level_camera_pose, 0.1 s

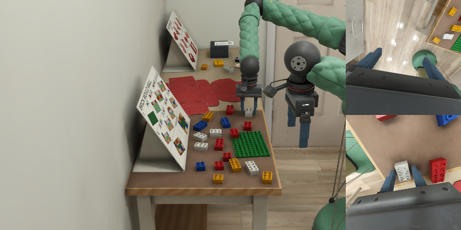R 289 873 1822, 0 100 0, -98 0 21, 43. L 299 583 1064, 0 100 0, -1 0 100, 110. Camera 894, -3 43 90, 100 6 0
R572718705500600500402500521043 L575646516500600500499500600110

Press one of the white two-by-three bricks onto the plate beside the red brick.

R572718705500600500402500520003
